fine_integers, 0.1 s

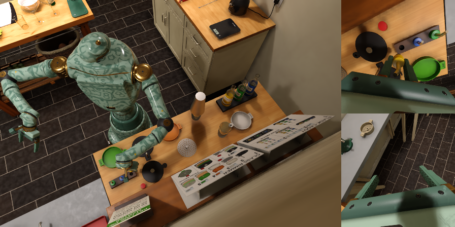R 479 -400 200, 58 -27 -77, -41 -91 1, 110. L 539 209 130, 0 1 -100, -5 -100 -1, 29. Base. Camera 790 476 1444, -44 -5 -90, -11 99 0
47869,-39951,20049,27563,-5860,9895,11000,53887,20868,12965,-31267,819,-64,2869,0,0,0

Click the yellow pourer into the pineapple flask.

47822,-39893,20097,27555,-5856,9899,11000,50916,23967,15918,-31201,-1770,92,0,5,-15,-5
